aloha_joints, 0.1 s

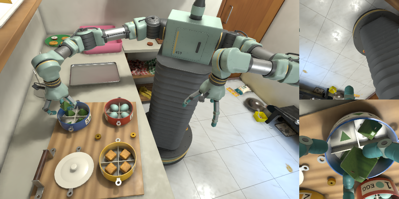R joints 75 58 -69 66 -139 116 -8, 534 -514 119, -1 0 -100, -91 40 1, 50, tips 0 -40 137, 26 14 133, -26 14 134. L joints 101 32 -88 112 -116 114 -47, 438 114 238, 0 0 -100, 0 -100 0, 142, tips 0 82 147, 71 -41 147, -71 -41 147. Torso joints 365. Base. Camera 976 -52 732, -72 -10 -69, -23 97 10
[1.769, 0.556, -1.543, 1.959, -2.027, 1.995, -0.818, 1.00, 0.000, 0.082, 0.147, 0.071, -0.041, 0.147, -0.071, -0.041, 0.147, 1.307, 1.020, -1.202, 1.159, -2.423, 2.019, -0.148, 0.35, 0.000, -0.040, 0.137, 0.026, 0.014, 0.133, -0.026, 0.014, 0.134, 0.365, 0.000, 0.000, 0.000]

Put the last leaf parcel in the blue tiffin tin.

[1.769, 0.555, -1.542, 1.961, -2.027, 1.995, -0.816, 1.00, 0.000, 0.082, 0.147, 0.071, -0.041, 0.147, -0.071, -0.041, 0.147, 1.331, 0.954, -1.212, 1.051, -2.432, 2.003, -0.171, 0.25, 0.000, -0.040, 0.136, 0.023, 0.013, 0.132, -0.023, 0.013, 0.132, 0.365, 0.000, 0.000, 0.000]
